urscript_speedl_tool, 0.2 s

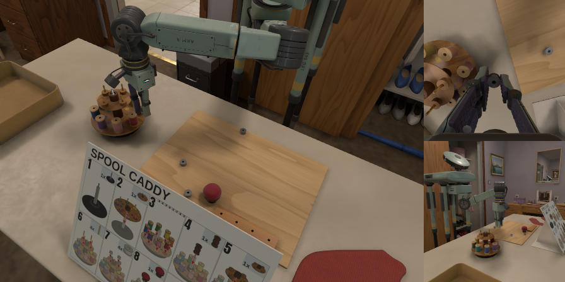R -169 565 640, 0 100 1, 64 0 -77, 18. Base. Camera 709, 4 73 68, 100 -5 0

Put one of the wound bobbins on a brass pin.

speedl(in_tool([-0.140, -0.165, -0.073, 0.01, 0.02, -0.08]), a=5)
rq_move(232)
set_base([0.000, 0.000, 0.00])
